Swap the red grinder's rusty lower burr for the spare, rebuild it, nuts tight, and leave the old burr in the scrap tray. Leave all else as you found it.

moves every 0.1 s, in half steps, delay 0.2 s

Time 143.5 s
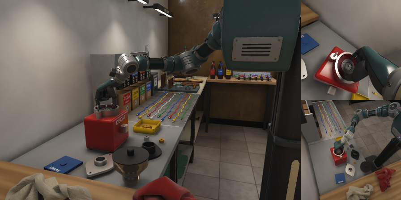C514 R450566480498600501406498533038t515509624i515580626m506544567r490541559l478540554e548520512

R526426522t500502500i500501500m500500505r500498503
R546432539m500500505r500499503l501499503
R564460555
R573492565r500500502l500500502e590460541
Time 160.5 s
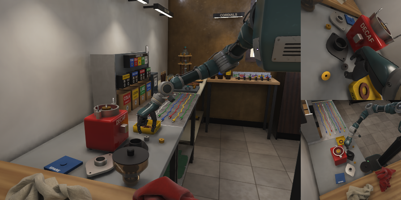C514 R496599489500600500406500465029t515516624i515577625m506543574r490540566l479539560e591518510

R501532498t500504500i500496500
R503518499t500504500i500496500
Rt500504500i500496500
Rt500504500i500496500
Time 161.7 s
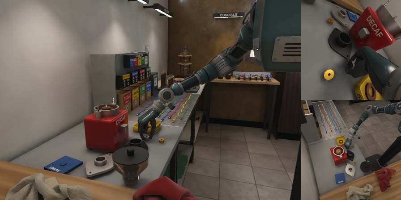C514 R496607489500600500406500465010t515529625i515565626m506543574r490540566l479539560e590522508

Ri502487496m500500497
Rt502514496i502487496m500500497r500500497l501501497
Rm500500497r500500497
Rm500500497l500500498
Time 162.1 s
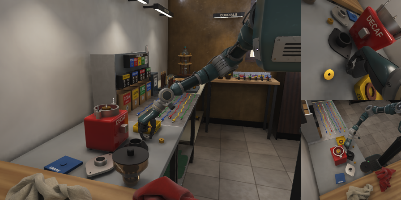C514 R496608489500600500406500465009t515530624i515564625m507544571r491540563l479539557e590522508

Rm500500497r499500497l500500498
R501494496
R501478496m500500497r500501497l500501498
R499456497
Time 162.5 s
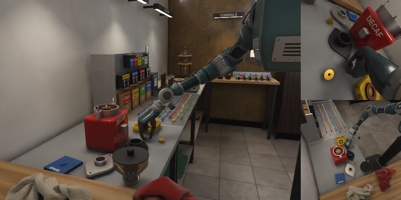C514 R496607489500600500406500465009t515530624i515564625m507544567r490540559l479540554e590522508

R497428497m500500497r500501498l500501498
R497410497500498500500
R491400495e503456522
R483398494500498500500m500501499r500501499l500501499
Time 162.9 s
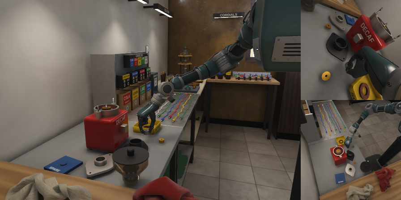C514 R495594489500600500407500464009t515530624i515564625m507544564r490541557l478541552e592516511

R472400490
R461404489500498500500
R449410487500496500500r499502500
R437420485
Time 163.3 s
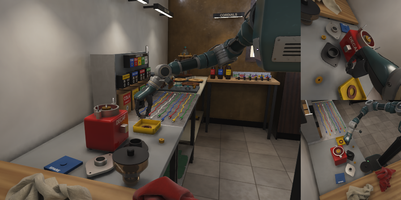C514 R489574488500600500407500463009t515530624i515564625m507545563r490542556l478542551e590510514

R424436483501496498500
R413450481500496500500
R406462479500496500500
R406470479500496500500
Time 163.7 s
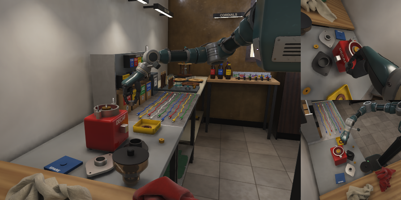C514 R474560485500600500408500460009t515530624i515564625m507545563r490543556l478542551e575509511

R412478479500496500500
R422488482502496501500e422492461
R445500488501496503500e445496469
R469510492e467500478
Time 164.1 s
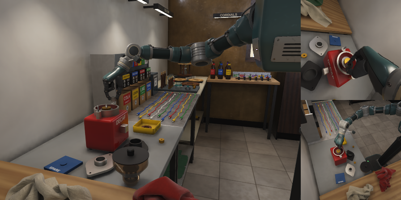C514 R455556481501600500409501458009t515530624i515564625m507545563r490543556l478542551e556509503

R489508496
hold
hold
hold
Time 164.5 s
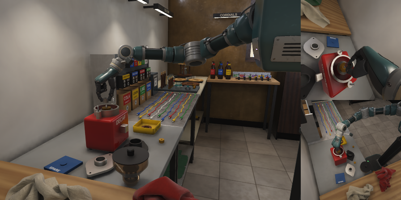C514 R450557481500600500410500457009t515530624i515564625m507545563r490543556l478542551e552509501

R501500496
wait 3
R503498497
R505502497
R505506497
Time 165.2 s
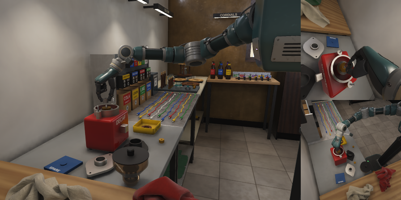C514 R450558481500600500410500457009t515530624i515564625m507545563r490543556l478542551e552509501

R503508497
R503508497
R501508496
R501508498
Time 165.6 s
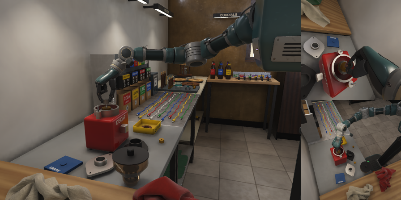C514 R451559481500600500410500457009t515530624i515564625m507545563r490543556l478542551e553510501

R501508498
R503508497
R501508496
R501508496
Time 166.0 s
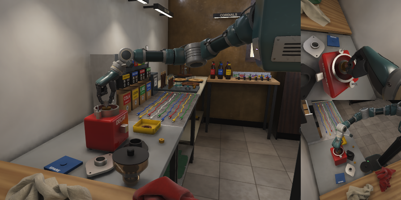C514 R451561481500600500410500457009t516530624i515564625m507545563r490543556l478542551e553510500

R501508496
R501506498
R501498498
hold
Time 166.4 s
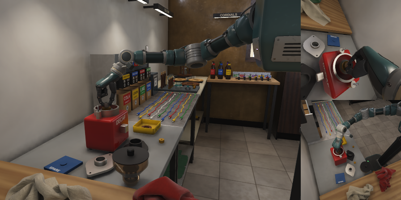C514 R451563481499600500410499457009t516530624i515564625m507545563r490543556l478542551e553511500

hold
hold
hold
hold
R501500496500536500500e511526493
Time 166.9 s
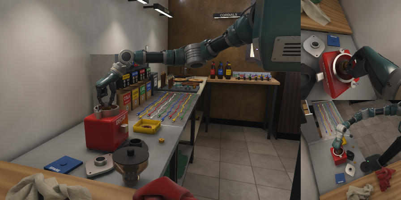C514 R451562481500600500410500457009t516530624i515564625m507545563r490543556l478542551e553511500

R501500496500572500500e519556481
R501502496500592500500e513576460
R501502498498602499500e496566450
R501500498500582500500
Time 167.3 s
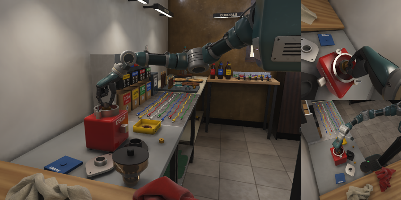C514 R451562481500600500400500496009t515530624i515564625m507545563r490543556l478542551e555520496

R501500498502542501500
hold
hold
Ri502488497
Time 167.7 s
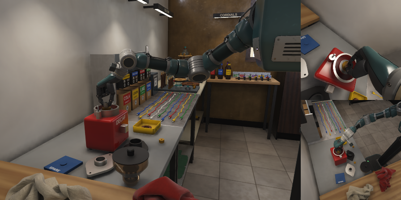C514 R450562481500600500406500533009t515530624i515564625m507545563r490543556l478542551e554525491

Rt501507499i501494499
Rt499500500i499500500
Rt500499500i500501500
Rt500499500i500502500
R498498487t500499500
R496498473
R503496473500500500500
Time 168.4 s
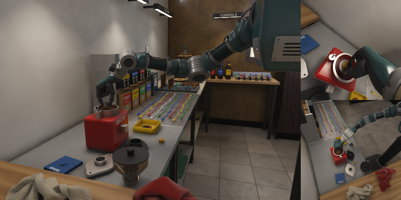C514 R450563480500600500406500533013t515527625i515566625m507545563r490543556l478542551e554526491

R515498488t500499500m500499503r500499502l500499501
R522500522i500501500m500499506r500498506l501497503
R520500547r500499504l500499504
R500500549m500500506l500499503
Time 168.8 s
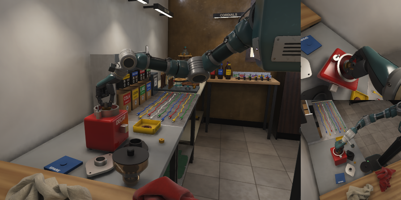C514 R452562478500600500405500532014t514527625i516568626m507544566r490542558l478541552e555526491

R482500523r500500502l500500502
R470496477
R476498447m499500502r500500502l501500502
R502498450t502500500r500500502
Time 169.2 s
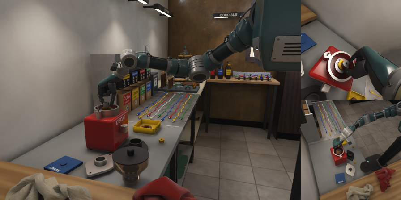C514 R449562484500600500406500533015t513526625i516568625m507544571r490542562l478540555e553525491

R524498474t506504499i499500500m500500502
R532500517l500500502
R526500547t501500500r500499501
R501498547
